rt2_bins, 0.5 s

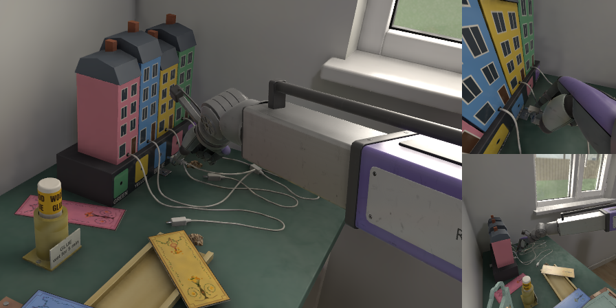R 773 -408 42, 56 11 -82, 9 -99 -7, 0, tips 16 37 122, 16 59 122, 7 32 70, -8 29 64, -17 31 56. Base. Camera 268 383 551, 40 -79 -46, -86 -50 11

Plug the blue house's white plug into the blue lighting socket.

0 141 130 128 127 129 127 255 128 128 128 128 128 128 128 128 128 128 128 128 128 128 128 128 128 128
